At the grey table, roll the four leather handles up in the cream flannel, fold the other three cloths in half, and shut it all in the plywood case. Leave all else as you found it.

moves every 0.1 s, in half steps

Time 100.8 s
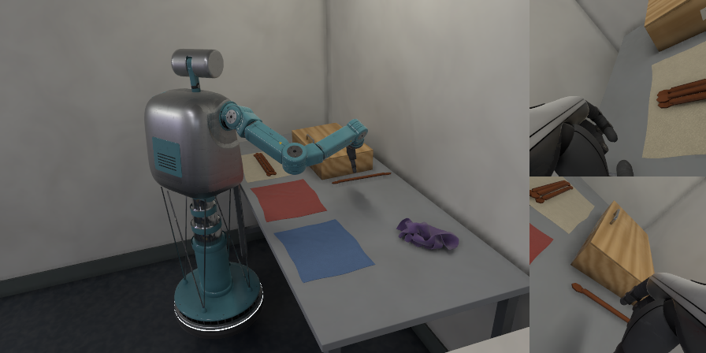C526 R576701675508600500503500600072t515488623i516605624m506544575e514664619 L428711796501600500444500417017t517476606i517431607m507457574e364711757

B498482555
B498484548
B498487540
B499490532
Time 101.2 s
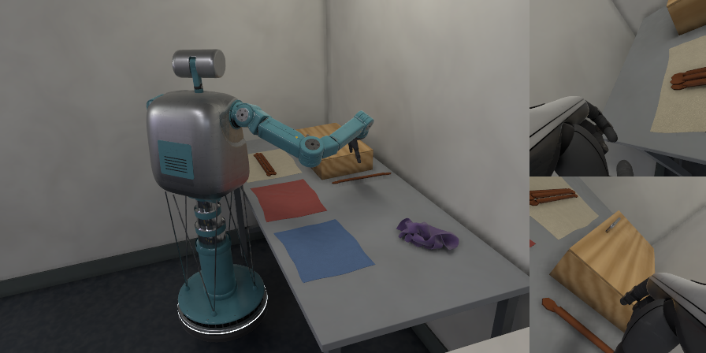C526 R582701697508600501487500599072t515488623i516606624m506544575e529664632 L417711793500600500457500410017t517476606i517431607m507457574e359711745

B499493523
B500496513
hold
hold
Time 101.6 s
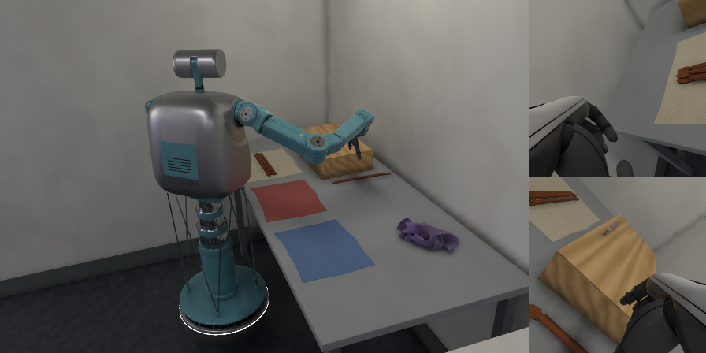C526 R583701704508600501483500598072t515488623i516606624m506544575e533664636 L414711792500600500462500408017t517476606i517431607m507457574e358711742

hold
hold
hold
R503506502t500504501i500497501
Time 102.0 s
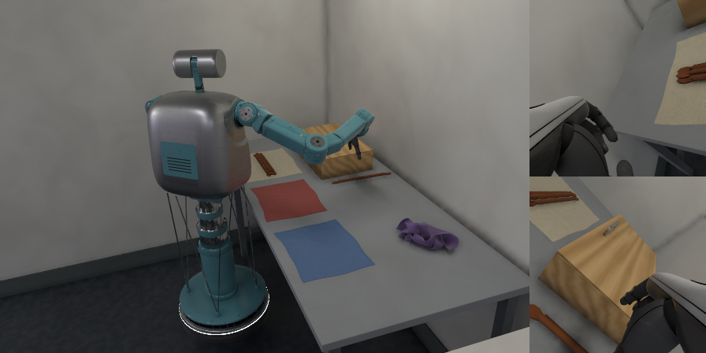C526 R583701704508600502483500598072t515488623i516605624m506544575e533664636 L414711792500600500462500408017t517476606i517431607m507457574e358711742

R506512502t500509501i499491501
R510516503t500511501i500489501
R512518504500500497500t500512500i500488500
R514520505t500511495i500487491
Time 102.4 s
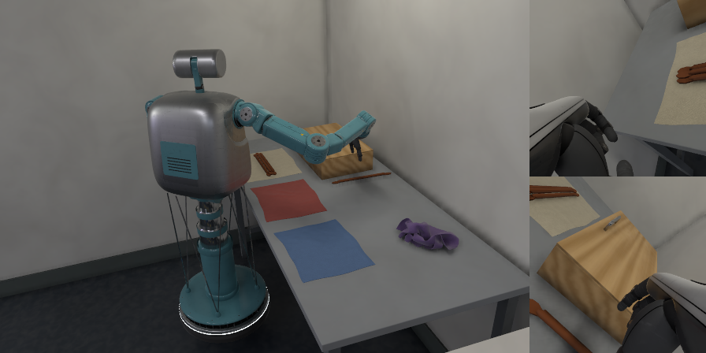C526 R585705704509600501483500599051t515501624i516591625m506544575e533664637 L414711792500600500462500408017t517476606i517431607m507457574e358711742

R514522505501498498500t500512488i500487485
R514522505501498498500t500512483i500489484
R512522504t500509486i501491490
R512522504500500497500t501511492i502490496
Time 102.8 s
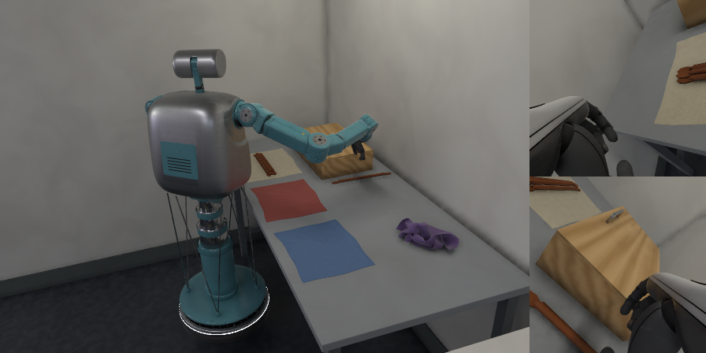C526 R588709705510599502482500598029t516516608i516576608m506544575e535665639 L414711792500600500462500408017t517476606i517431607m507457574e358711742

R514522505t500503500i500499500m500500499
R512522507501500498500t501511497i501491497m500500497
R511522506t500503500i500497500m500500499
R509524504501500498500m500500501
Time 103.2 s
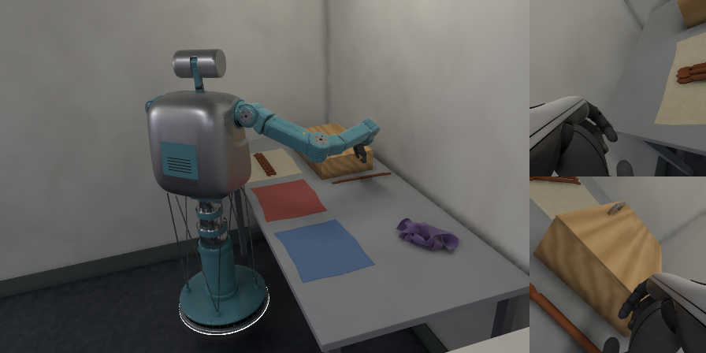C526 R591714707511599502482500598017t516524606i517568607m506544573e535665642 L414711792500600500462500408017t517476606i517431607m507457574e358711742

R509522504t501499500
R508524503t501503499i501496499m500500501
R506524505t501510497i502489496m500500497
R505524506t500501500i500499500m500499500
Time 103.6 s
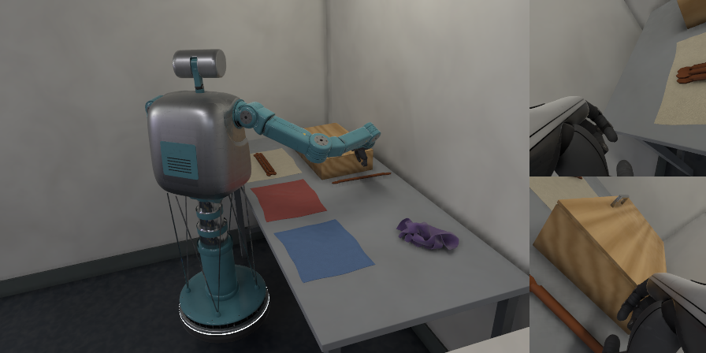C526 R592719708511599502482500598009t517529605i518562606m506544573e536667644 L414711792500600500462500408017t517476606i517431607m507457574e358711742

R504524505500498500500t500498501i499505501m500500501
R502526504
R503526502
R505526504
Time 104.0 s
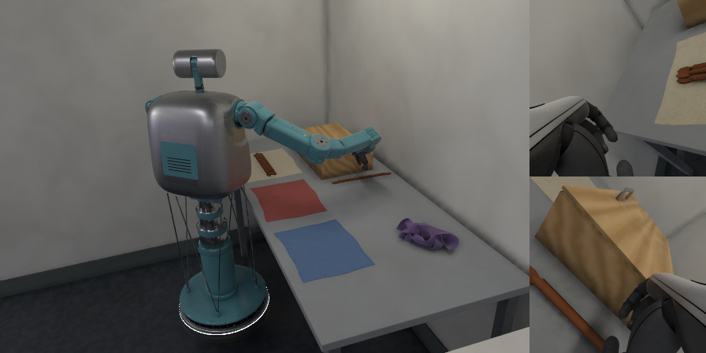C526 R593725708511599503481500598016t517525606i517570607m506544574e536669647 L414711792500600500462500408017t517476606i517431607m507457574e358711742

R502526504
R502524504
R502524504
R503518502
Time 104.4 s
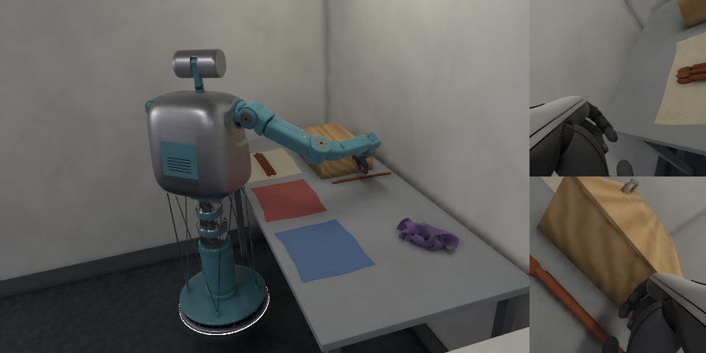C526 R593730709511599503481500598017t517525606i517570607m506544574e536672650 L414711792500600500462500408017t517476606i517431607m507457574e358711742

R503512502
R502506501
hold
hold
R500506500
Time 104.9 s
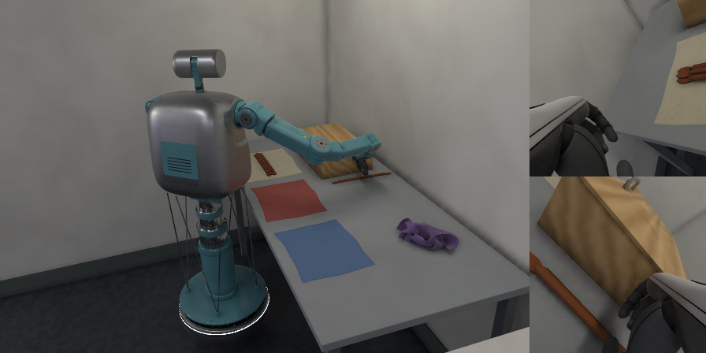C526 R594731710511599503481500598017t517525606i517570607m506544574e536673651 L414711792500600500462500408017t517476606i517431607m507457574e358711742

R500514503
R502522504
R502526504
R499528504
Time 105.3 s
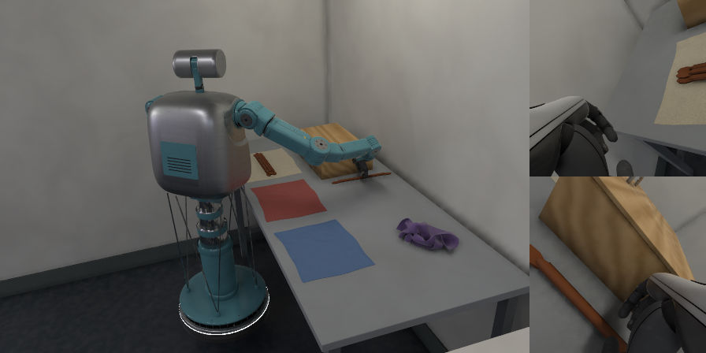C526 R594735710511599503481500598017t517525606i517570607m506544574e535674654 L414711792500600500462500408017t517476606i517431607m507457574e358711742

R500526503
R500522500
R500514500
R500506500
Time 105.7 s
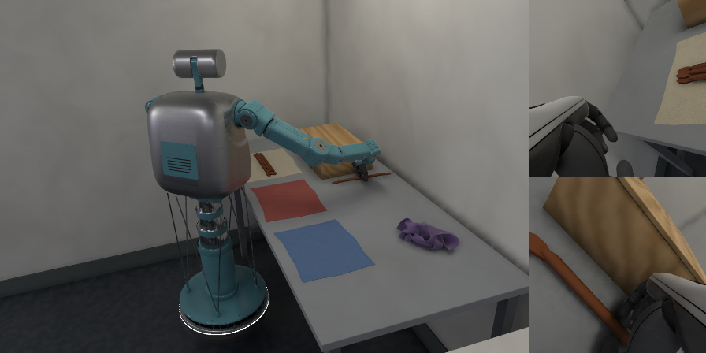C526 R594740710511599503481500598017t517525606i517570607m506544574e535676656 L414711792500600500462500408017t517476606i517431607m507457574e358711742

hold
hold
R500500500
R500502500
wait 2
Rt500503500i500498500
Rt500505500i500496500
Ri500496500
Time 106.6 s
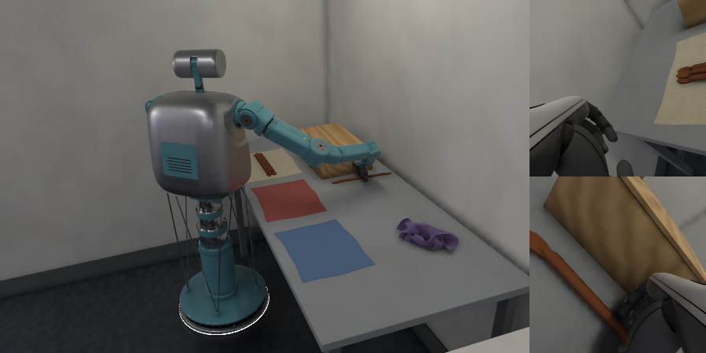C526 R594740711511599503481500598014t517527606i517568607m506544574e535676656 L414711792500600500462500408017t517476606i517431607m507457574e358711742

Ri500496501
Ri500496501
Rt500501500i500495500
Rt500502500i501495500
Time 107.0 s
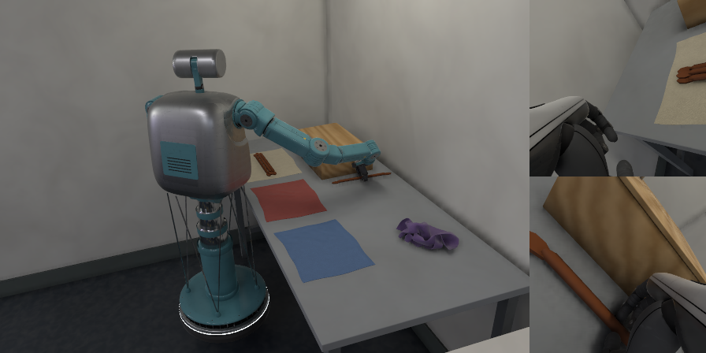C526 R594740711511599503481500598008t517530606i518563608m506544574e535676656 L414711792500600500462500408017t517476606i517431607m507457574e358711742

Rt500503500i501495500
Rt500503500i500495500
R500502500t500500499i500499500
Rt500501499i500498499m500500499
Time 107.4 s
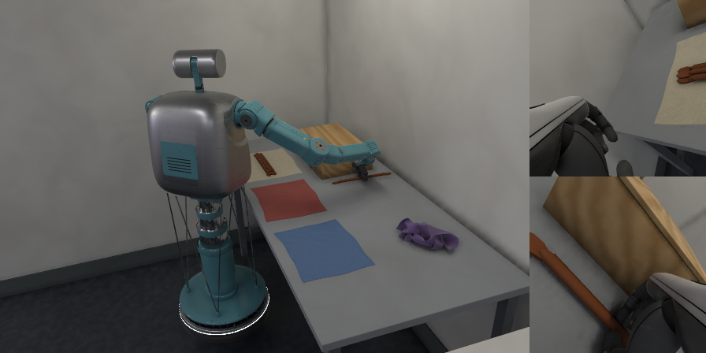C526 R594740711511599503481500598005t517532607i518560608m506544574e535676656 L414711792500600500462500408017t517476606i517431607m507457574e358711742

Rt501502498i501498498m500500497
R500504500
Rt500503499i500496499m500500497
R500502500m500500497
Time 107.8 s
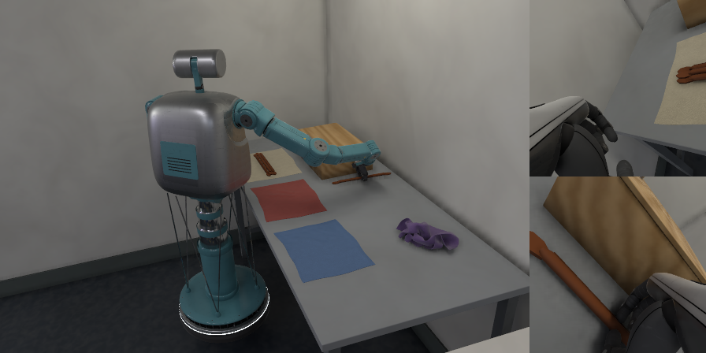C526 R594740711511599503481500598004t518533606i519559607m506544571e535677656 L414711792500600500462500408017t517476606i517431607m507457574e358711742

Rm500500497
Rm500500497
hold
Rm500500497
hold
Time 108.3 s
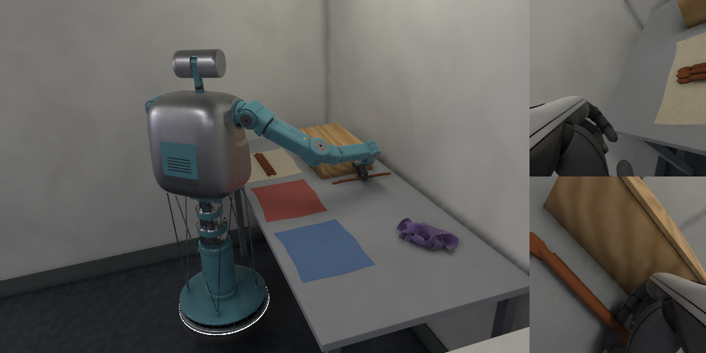C526 R594740711511599503481500598004t518533606i518559607m506544567e535676656 L414711792500600500462500408017t517476606i517431607m507457574e358711742

hold
Rm500501498
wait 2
R500492500
R500482500
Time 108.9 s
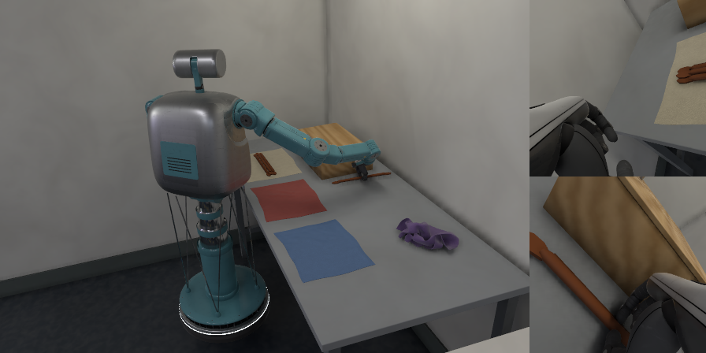C526 R594739711511599502481500598004t518533606i518559608m506545564e535676656 L414711792500600500462500408017t517476606i517431607m507457574e358711742

R500474497
R498474493
R497476490
R496476489
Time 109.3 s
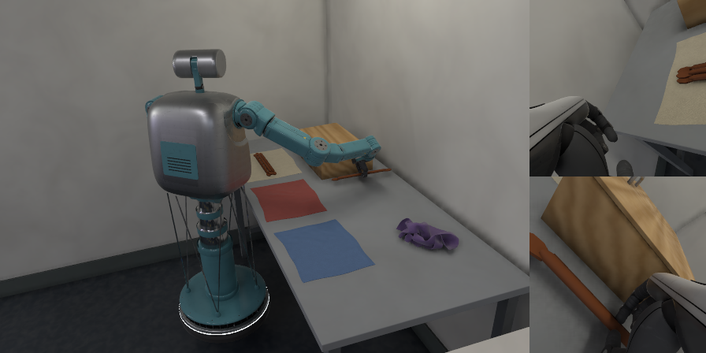C526 R593734709512599502481500598004t518533607i518559608m506545564e535674652 L414711792500600500462500408017t517476606i517431607m507457574e358711742

R496478489
R496478489
R495478486
R495476486
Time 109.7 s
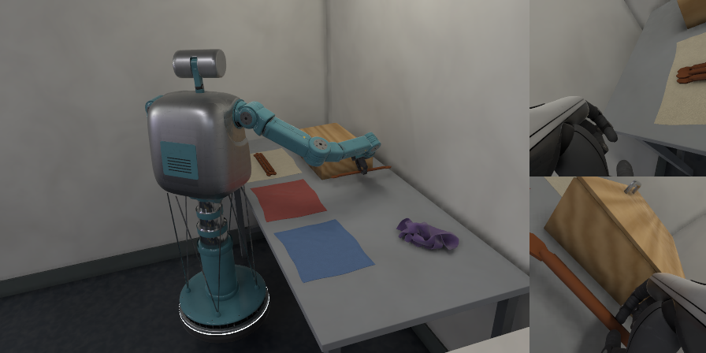C526 R592729706512599502481500598004t518533607i518559608m506545564e535672648 L414711792500600500462500408017t517476606i517431607m507457574e358711742

R496478489
R496480489
R498486493
hold
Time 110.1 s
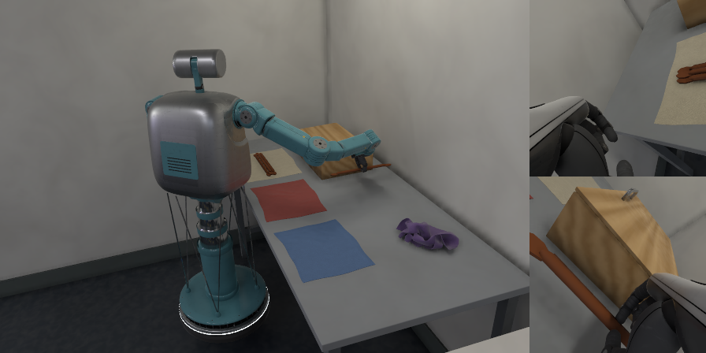C526 R592725705512599502481500598004t518533607i518559608m506545564e534670644 L414711792500600500462500408017t517476606i517431607m507457574e358711742

hold
hold
B500502497
B500506490
B501512480
